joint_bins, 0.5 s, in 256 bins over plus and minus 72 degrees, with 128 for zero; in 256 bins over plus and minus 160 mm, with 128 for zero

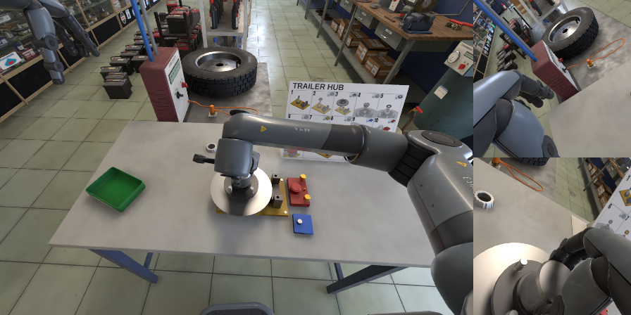R joints 66 43 -67 111 -140 99 -80, 489 -32 984, 0 1 -100, 91 -41 -1, 48, tips 15 16 123, 27 81 125, 6 80 124, -13 41 61. L joints 50 82 -10 120 81 -97 45, 529 296 1316, 0 0 -100, -100 0 0, 96, tips 17 13 122, 29 -106 123, 6 -107 125, -18 -107 121. Torso joints 727. Head -2 49. Camera 128 -3 1479, 66 -2 -75, -4 -100 0

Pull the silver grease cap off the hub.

134 130 128 129 135 129 129 88 128 128 128 128 128 128 128 127 128 128 129 125 128 128 128 128 128 128 128 255 128 128 128 128 128 128 128 128 128 128 128 128 129 128 128
